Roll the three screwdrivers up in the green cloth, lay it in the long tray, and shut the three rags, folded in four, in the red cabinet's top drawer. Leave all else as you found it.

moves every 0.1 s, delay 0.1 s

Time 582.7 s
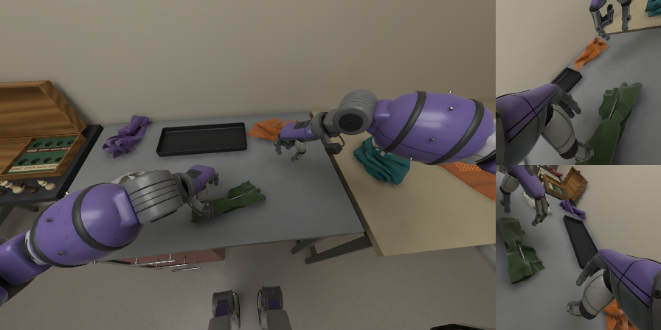C555 R530602331500600500417500555019t515523624i515571625m506544575r490540566e610544275 L471610303500600500475500403060t515491625i521416626m504415625r487415621e397576251 E495555

R489505497500492500500 L486492504500517499500
R489505497500492500500 L484492504500518500500
R490505498500492500500 L483493505500518500500
R491505498500492500500 L482495505500517500500
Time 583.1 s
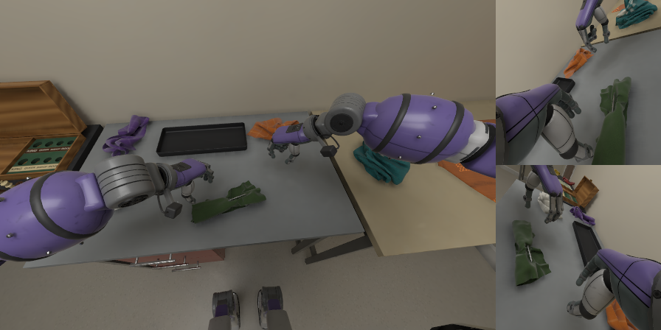C555 R525604330500600500411500545019t515523624i515571625m506544575r490540566e608546278 L464606305499600500450500413060t515491625i521416626m504415625r487415621e388565247 E495555

R492504498500492500500 L481496505500517499500
R493504498500493500500 L479496505500517499500
R493503498500493500500 L478497505500517500500
R494503499500492500500 L478498505499517500500
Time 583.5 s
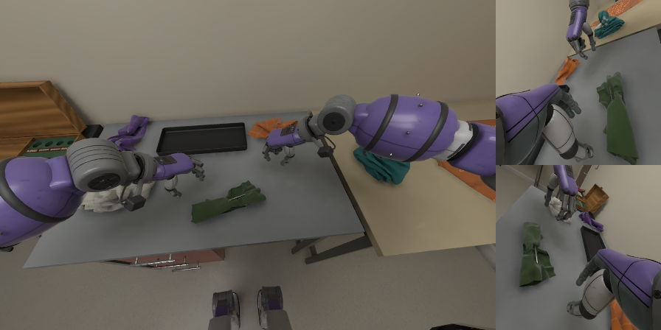C555 R522606329500600500406500535019t515523624i515571625m506544575r490540566e605547280 L456605307500600500430500428060t515491625i521416626m504415625r487415621e381555244 E495555

R496502500500493500500 L481499505499514500500
R497502500500495500500 L486499504500510500500
L493500502
L498500501500502500500
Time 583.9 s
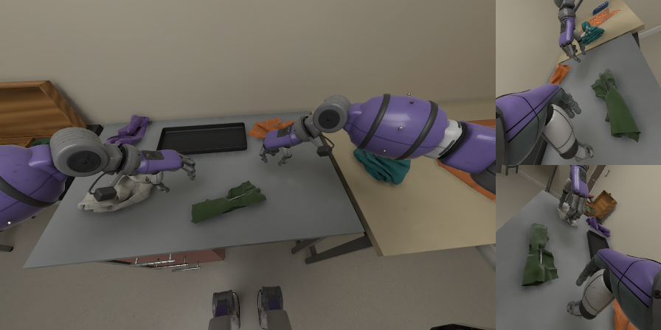C555 R520607329500600500403500526019t515523624i515571625m506544575r490540566e603548282 L449604309500600500418500442060t515491625i521416626m504415625r487415621e379550242 E495555

hold
L500500500
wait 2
Lt500501500i500499500
Lt500505501i500494501m500497501r500506499
Lt500513501i501489501m501490501r501526489
Lt500517499i502483499m502483500r502543465
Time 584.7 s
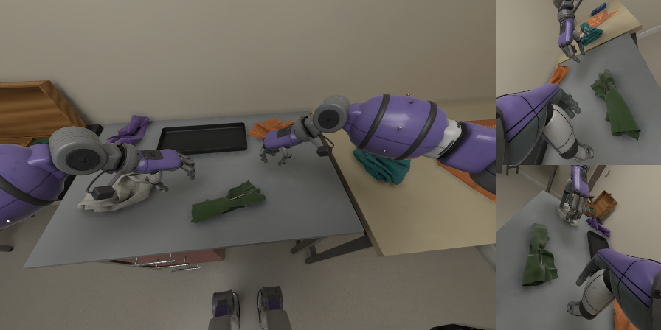C555 R520607329500600500403500526019t515523624i515571625m506544575r490540566e603548282 L449604309500600500418500443063t515492625i521413626m504414626r487417621e379550242 E495555

Lt500515497i502486497m502483499r502534451
Lr502515460
hold
hold
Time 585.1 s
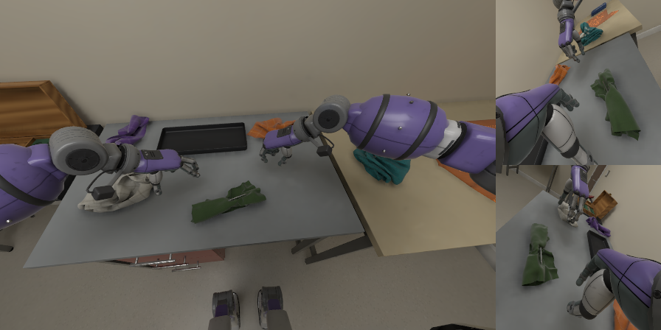C555 R520607329500600500403500526019t515523624i515571625m506544575r490540566e603548282 L449604309500600500418500443096t515511623i523398625m506395626r490460572e379550242 E495555

hold
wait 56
Rt500497500i500504501m500500502
Rt500488502i501511502m499501516
Rt500477501i503524501m498519538
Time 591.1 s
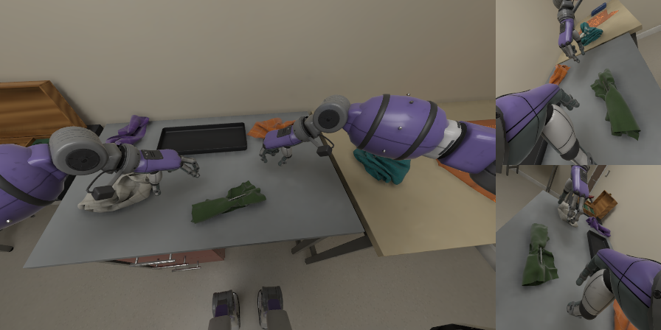C555 R520607329500600500403500526022t515521625i515573626m506544576r490540566e603548282 L449604309500600500418500443096t515512623i523398626m506394625r490460567e379550242 E495555

Rt500473499i505527498m497549545
Rt500477497i506519498m501559531
Ri505511498m502537510
Ri503505499m502519500
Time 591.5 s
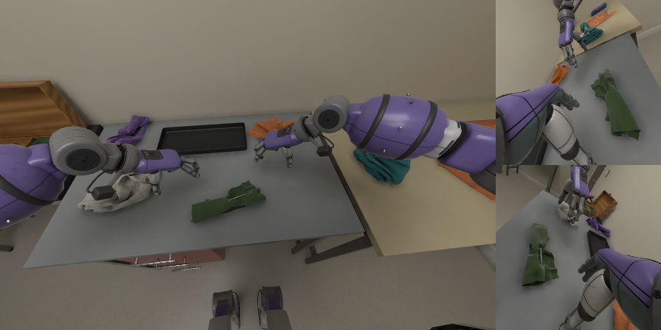C555 R520607329500600500403500526093t515491624i522603625m505596626r490540566e603548282 L449604309500600500418500443096t515512623i523398625m506394625r490460567e379550242 E495555

hold
hold
Rm500501500
hold
R497501499500499500500t500505501i500495501m500494500
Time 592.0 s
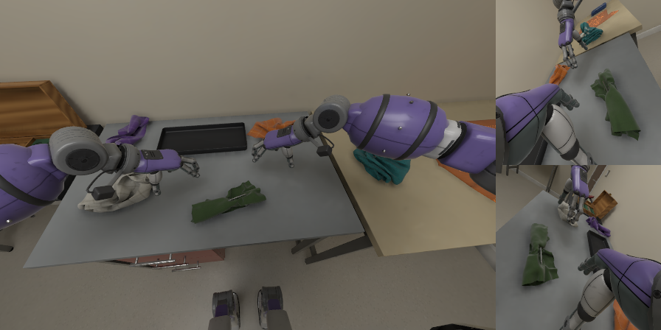C555 R520607329500600500403500526096t515488623i523606624m506607625r490540566e603548282 L449604309500600500418500443096t515512623i523398625m506394625r490460567e379550242 E495555

R492503497500496500500t500511501i500489501m500489500e495499506
R487506495500492500500t500512501i500487501m500488500
R482507494500490500500t500513500i500488500m500488500
R480510493499489500500t500512500i500489500m500488500
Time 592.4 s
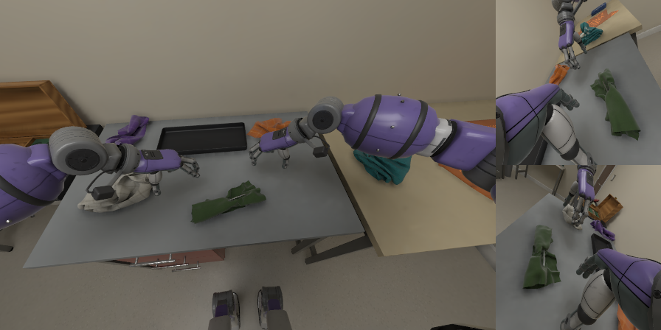C555 R516608327500600500402500518079t515500624i523593626m506595625r490540566e601548284 L449604309500600500418500443096t515512623i523398625m506394625r490460567e379549242 E495555

R481510493500489500500t500512500i500489500m500488500
R482509493500488500500t500513500i500489500m500488500
R483509494500488500500t500511500i500489500m500488500
R484510495500490500500t500510500i500489500m500489500
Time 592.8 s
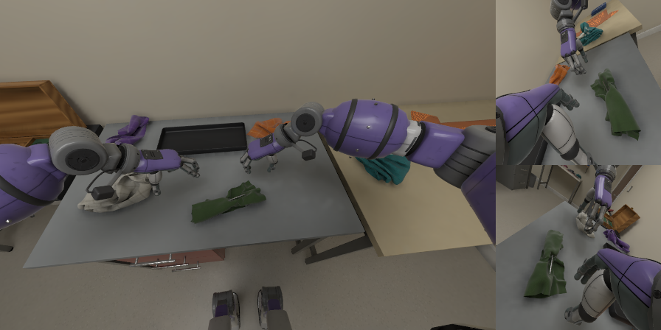C555 R508612324500600500400500501048t515516624i523578626m506579625r490540566e595552288 L449604309500600500418500443096t515512623i523398625m506394625r490460567e379549242 E495555

R486510495500493500500t500503500i500494500m500495500
R486511495500495500500t500503500i500496500m500496500
R486511495500496500500t500499500m500499500
R487511495500496500500t501505499i500496499m500496499r500500499
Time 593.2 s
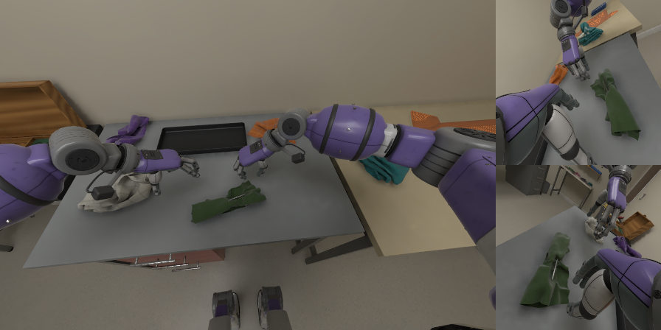C555 R502617322500600500400500491034t515522624i523570626m506570625r490540566e589555291 L449604309500600500418500443096t515512623i523398625m506394625r490460567e379549242 E495555

R488510496500496500500t500502500i501500500m500499500r500500499
R489510496500496500500t500504499i500498499m500498499
R492510497500496500500t500500501i500502500m500501500r500500501
R494510497500496500500i500501500r500500501
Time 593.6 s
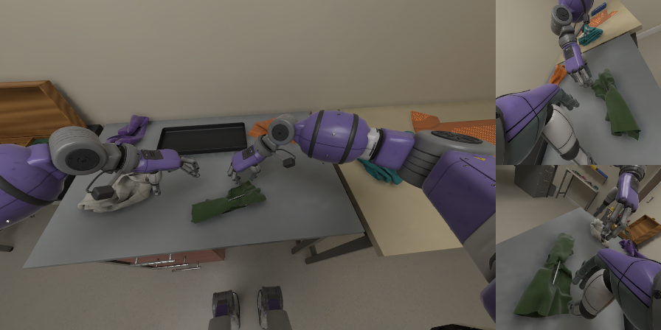C555 R497621321500600499401500485028t515525624i524567625m506568625r490540565e584558293 L449604309500600500418500443096t515512623i523397625m506394625r490460567e379549242 E495555

R497510498501497500500
R498510499
R499509500500499500500t500500499
R500509500e498501500
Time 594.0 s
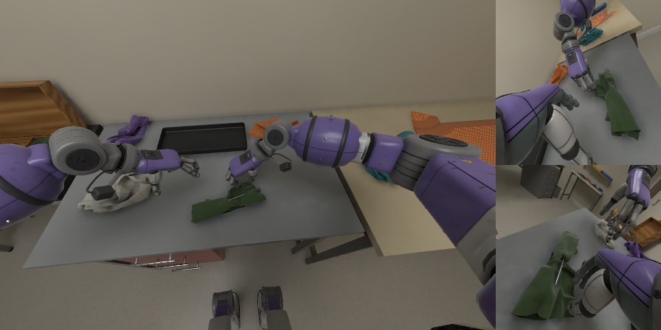C555 R495625320500600500402500482030t515524625i524569625m506569625r490540566e582561293 L449604309500600500418500443096t515512623i523397625m506394625r490460567e379549242 E495555

R501509500e499501500
R500507500e499502499
R500506500e499502499
R500503501
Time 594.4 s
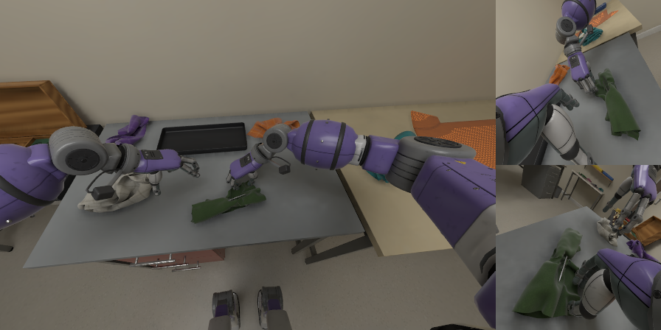C555 R495629320500600500402500481030t515524624i524569625m506569625r490540566e581562293 L449604309500600500418500443096t515512623i523397625m506394625r490460567e379550242 E495555

hold
hold
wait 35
R500502500
R500503500
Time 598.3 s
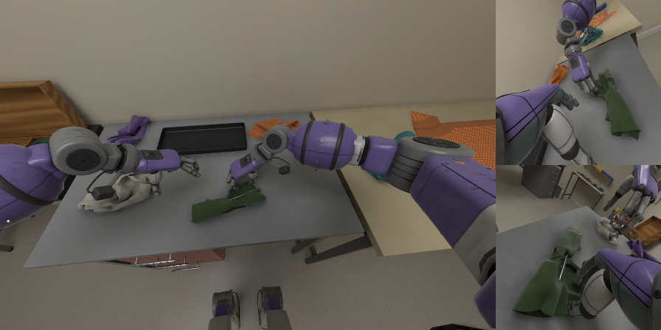C555 R495630320500600500402500481030t515524624i524569625m506569625r490540566e580562293 L449604309500600500418500443096t515512623i523396625m506394625r490460567e379550242 E495555

R500503500
R500503500
R500504500
R500503500
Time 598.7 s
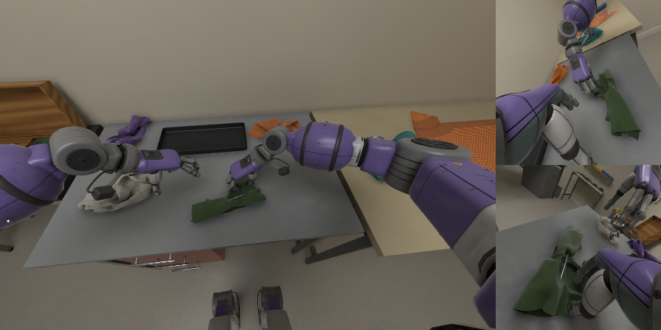C555 R495631320500600500402500481030t515524624i524569625m506569625r490540566e580563293 L449604309500600500418500443096t515512623i523396625m506394625r490460567e379550242 E495555

R500503500
Rt500503500m500499500
Rt500507499i500498500m500497499r500500497
Rt500508498i499497499
Rt500506499i499497500m500497500r500500497
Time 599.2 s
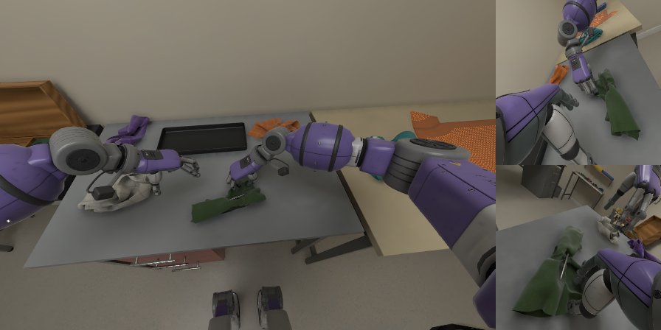C555 R495631320500600500402500481025t515528624i524568625m506567624r490540565e580563293 L449604309500600500418500443096t515512623i523396625m506394625r490460567e379550242 E495555

Rt500502500m500499500r500500497
Rt501508498i500495499m500496499r500500497
Rt502518494i499490497m500491496r500500497
Rt502521492i499488497m500489496r500501497
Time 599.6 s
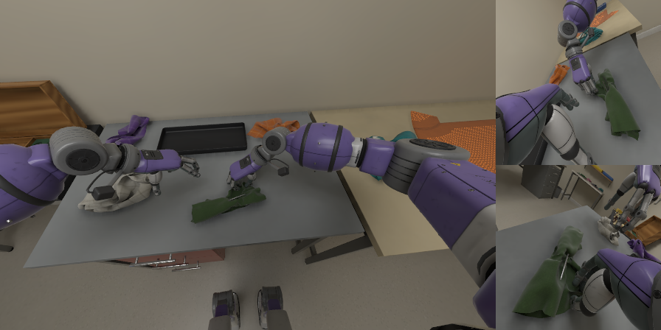C555 R495631320500600500402500481013t516536622i523563624m506564624r490540561e580563293 L449604309500600500418500443096t515512623i523396625m506394625r490460567e379550242 E495555

R501501500m500492497
Rt501509497i499493498m500494499r500501498
Rt501509497i499492498r500501498
Rt501510496i499491498m500495499
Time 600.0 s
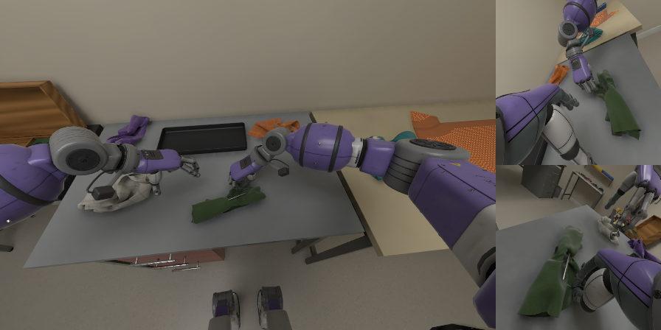C555 R495631320500600500402500481000t517547619i523558623m506555621r490542558e580563293 L449604309500600500418500443096t515512623i523396625m506394625r490460567e379550242 E495555

Rt501511495i499490497m500494498r500501499
Rt501512495i499489497m499493498r500501499
Rt501513495
R501502500500500500500t501514494i498489496m499493497
R501500500t501515494i497488496m500493497
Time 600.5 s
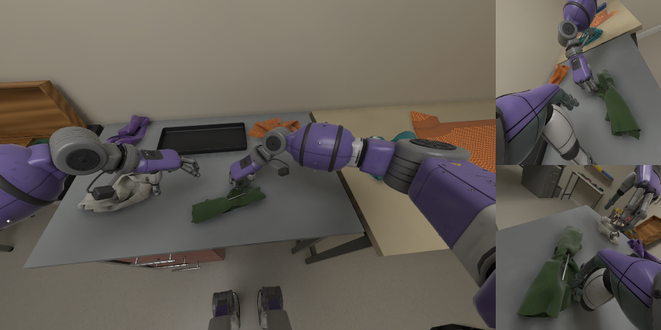C555 R495631320500600500402500481000t517546620i524556624m505553622r490543556e580563293 L449604309500600500418500443096t515512623i523396625m506394625r490460567e379550242 E495555

R501497501500501500500
R501493502500502500500m500492497
R501487503500503500500t502516492i498486494
R502484503500504500500m500491496
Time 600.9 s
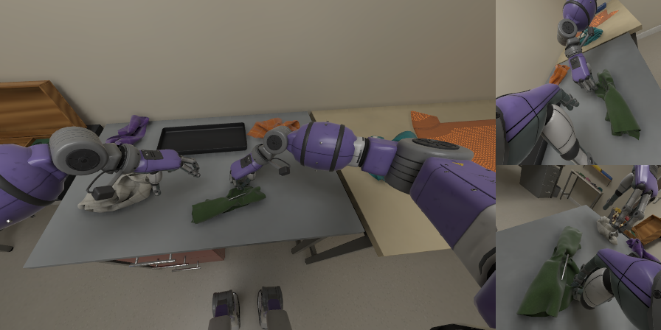C555 R496630320500600500402500483000t516547621i523557625m505553623r490543556e581562293 L449604309500600500418500443096t515512623i523396625m506394625r490460567e379550242 E495555

R503484504500504500500t502517492
R504485504500504500500i496486495
R504484504500504500500
R504483504500504500500
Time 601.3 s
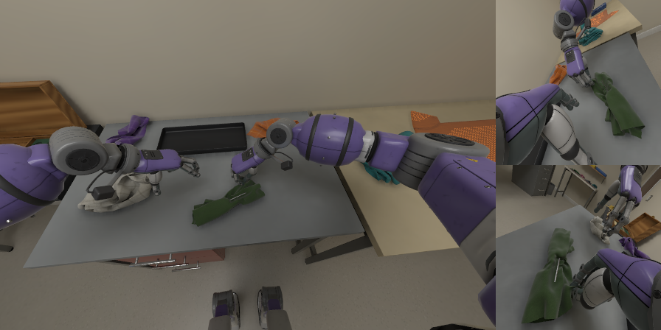C555 R497623322500600500401500488000t517547621i524557625m506552623r490543556e583559293 L449604309500600500418500443096t515512623i523396625m506394625r490460567e379550242 E495555

R505483505500506500500t501518491i497485494m499491495
R505482505500507500500
R506482506500508500500
R506482505500508500500e509488499
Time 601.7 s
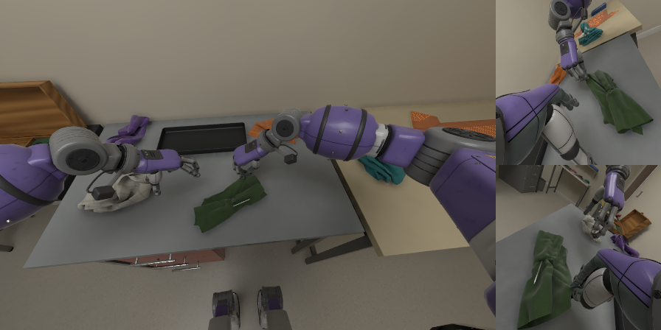C555 R499616324500600500400500497000t517546621i523556626m506552623r490543556e587556293 L449604309500600500418500443096t515512623i523396625m506394625r490460567e379550242 E495555

R507482505500508500500e509487499
R508481507500508500500
R509482507499508500500
R508482506500507500500
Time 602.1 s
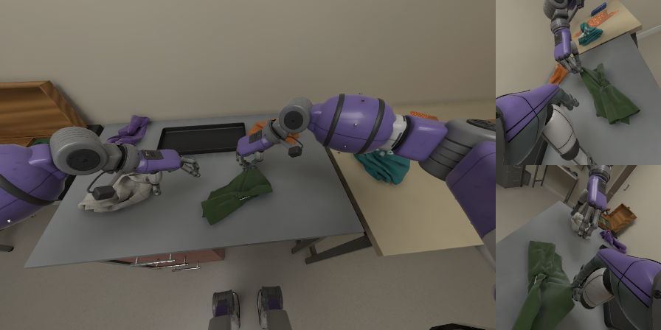C555 R502608327500600500400500509000t517546621i523556626m506552623r490543556e591551292 L449604309500600500418500443096t515512623i523396625m506394625r490460567e379550242 E495555

R507485505500506500500
R505490504500504500500
hold
R500499500
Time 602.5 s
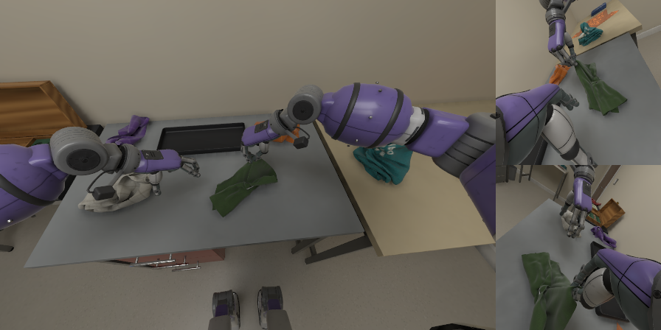C555 R505602329500600500402500517000t517546621i523556626m506552623r490543556e593548291 L449604309500600500418500443096t515512623i523396625m506394625r490460567e379550242 E495555

hold
hold
hold
hold
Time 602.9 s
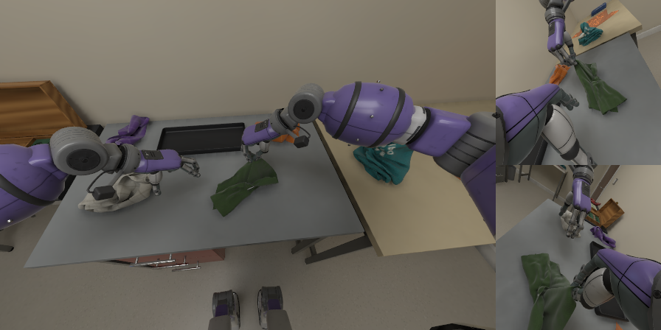C555 R505602329500600500402500517000t517546621i523556626m506552623r490543556e593548291 L449604309500600500418500443096t515512623i523396625m506394625r490460567e379550242 E495555

hold
hold
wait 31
R499495499500502501500
R497490498501504503500
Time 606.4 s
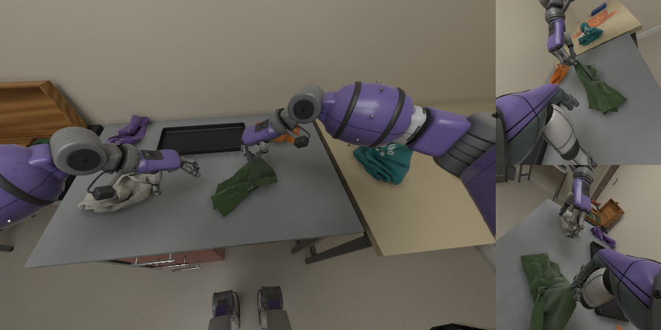C555 R505602329500600500402500517000t517546621i523556626m506552623r490543556e593548291 L449604309500600500418500443096t515512623i523396625m506394625r490460567e379550242 E495555

R495486497501506505500
R494484496501507505500
R494482496502507506500
R494482495502507506500
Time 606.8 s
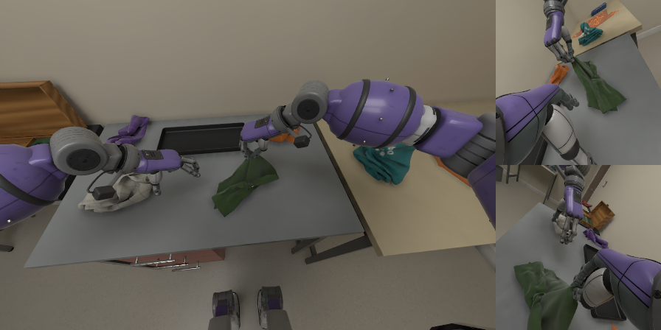C555 R503596328494600501403494525000t517546621i523556626m506552623r490543556e595547290 L449604309500600500418500443096t515512623i523396625m506394625r490460567e379550242 E495555

R495482495501507506500
R494481495501507506500
R495482494502507505500
R495482493503506505500
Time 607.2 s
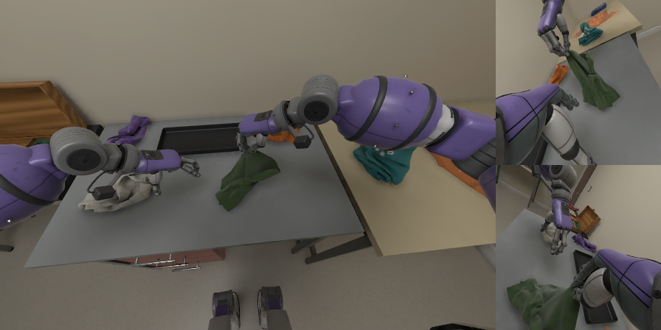C555 R500589326486599505407485535000t517546621i523556626m506551623r490543556e598546288 L449604309500600500418500443096t515512623i523396625m506394625r490460567e379550242 E495555

R495482493503506506500
R495482494503506506500e505496497
R495482493502506506500
R496483492502506505500
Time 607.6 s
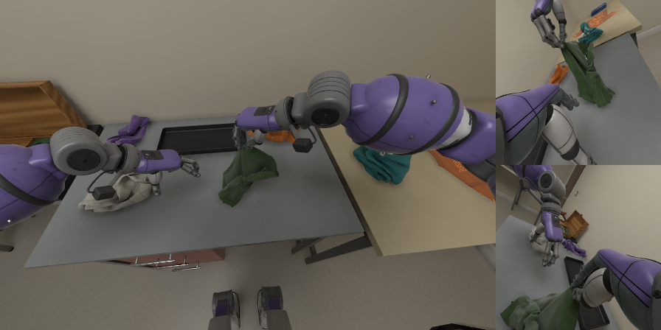C555 R498581323479597511413476542000t517546621i523556626m506551623r490543556e600546286 L449604309500600500418500443096t515512623i523396625m506394625r490460567e379550242 E495555

R497486493502505504500
R498490496502503503500
R499495498
hold
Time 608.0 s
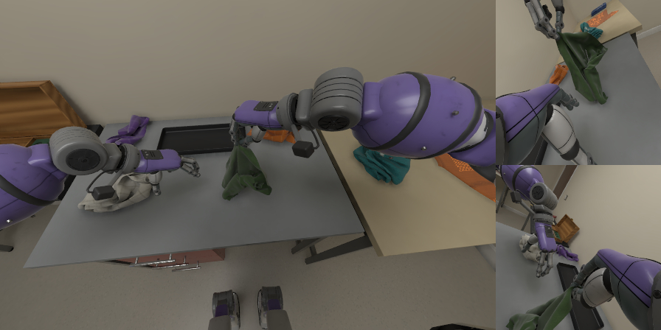C555 R496574321474595515417470547000t517546621i523556626m506551623r490543556e601545285 L449604309500600500418500443096t515512623i523396625m506394625r490460567e379550242 E495555

hold
hold
hold
hold
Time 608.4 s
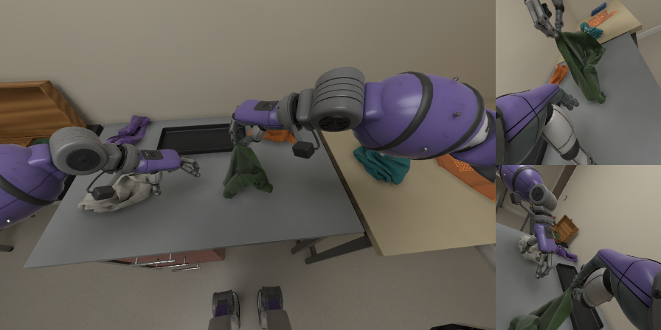C555 R496574320474595516417469547000t517546621i523556626m506551623r490543556e602545285 L449604309500600500418500443096t515512623i523396625m506394625r490460567e379550242 E495555

hold
hold
hold
hold
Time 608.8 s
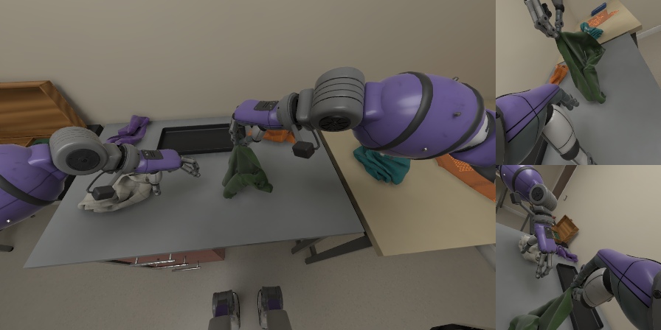C555 R496574320474595516417469547000t517546621i523556626m506551623r490543556e602545285 L449604309500600500418500443096t515512623i523396625m506394625r490460567e379550242 E495555

hold
hold
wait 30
R498496499500501501500
R497492498501501502500
